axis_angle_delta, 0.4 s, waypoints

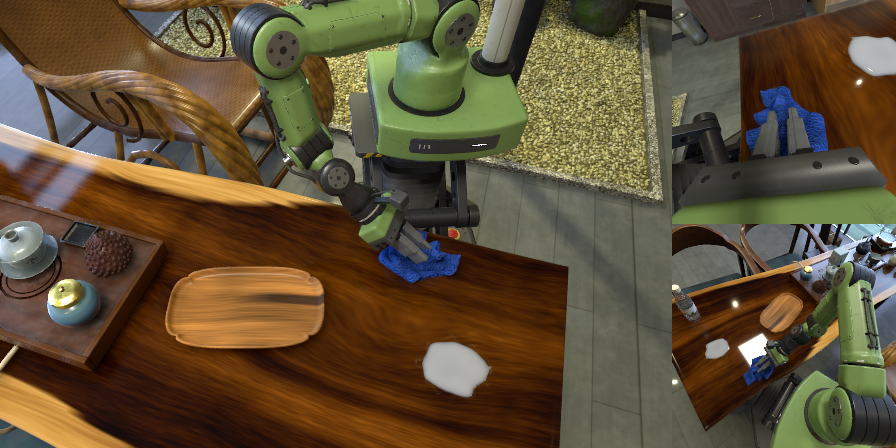R 297 -38 33, 34 71 -62, 90 -43 0, 15. Camera 805 -226 809, -60 4 -80, 6 100 0

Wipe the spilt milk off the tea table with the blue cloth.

position: 0.0 0.0 0.0; rotation: 0.69 0.70 0.19 0.1; gripper: 0.6
